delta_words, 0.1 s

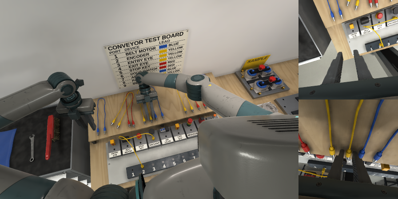R -50 908 455, 13 79 -59, 97 1 23, 22. L -313 652 286, 1 99 -16, 100 0 6, 30. Base. Camera 1861, -5 84 54, 100 6 0

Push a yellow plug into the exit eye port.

R right 0 tipaway 0 close 22 L right 0 B500500500
